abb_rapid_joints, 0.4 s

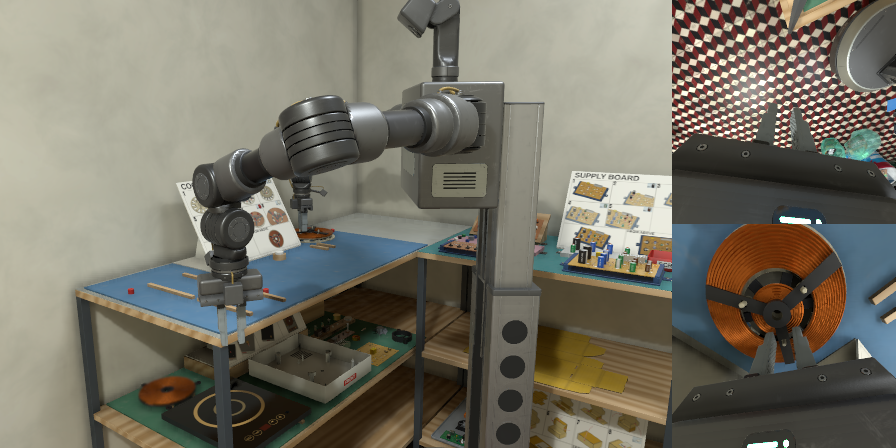R joints 85 64 -116 52 -63 17 59, 451 -699 889, 0 0 -100, -39 92 0, 24. L joints 90 51 -111 97 -69 -3 -115, 500 399 913, 0 0 -100, -94 -35 0, 20. Torso joints 809. Base. Camera 296 1316 1312, 1 -98 -20, -100 -1 -1
T_ROB_R: MoveAbsJ [84.6,64.2,-116.4,51.5,-63.4,16.9,58.7], vmax, fine, tool0;
T_ROB_R: g_MoveTo 24.1;
T_ROB_L: MoveAbsJ [89.7,51.3,-110.5,96.9,-69.3,-2.6,-114.6], vmax, fine, tool0;
T_ROB_L: g_MoveTo 19.8;
Set_torso [809.3];
Set_base [0.0,0.0,0.0];

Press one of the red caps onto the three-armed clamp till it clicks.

T_ROB_R: MoveAbsJ [92.1,73.3,-113.4,82.7,-68.4,3.5,52.0], vmax, fine, tool0;
T_ROB_R: g_MoveTo 36.1;
T_ROB_L: MoveAbsJ [89.7,51.2,-110.5,96.6,-69.3,-2.5,-114.7], vmax, fine, tool0;
